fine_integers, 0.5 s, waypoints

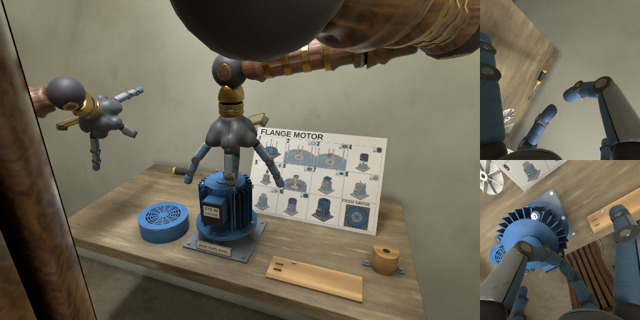R 493 -34 215, 0 0 -100, -96 -27 0, 3, tips 0 -11 162, 121 0 175, 0 12 162, -121 0 174. L 581 410 289, 78 26 -57, -6 94 34, 24, tips 0 22 163, 144 0 160, 0 -22 163, -146 0 157. Base. Camera -138 -316 569, 85 35 -39, 37 -93 -2
49253,-3425,21525,-25015,18937,24,347,0,-1105,16233,12128,-7,17484,40,1203,16234,-12110,-4,17433,58115,40966,28946,1176,22105,4286,2428,0,2181,16304,14354,1,15982,-17,-2207,16283,-14596,-13,15741,0,0,0

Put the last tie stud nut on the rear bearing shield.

49189,-3441,19576,-25026,18945,-104,0,0,-875,16098,12121,-7,17490,29,817,15992,-12112,-4,17429,58121,40959,28946,1181,22105,4296,2457,0,2176,16306,14638,1,15703,-58,-2241,16281,-14606,-14,15738,-5,-4,-4
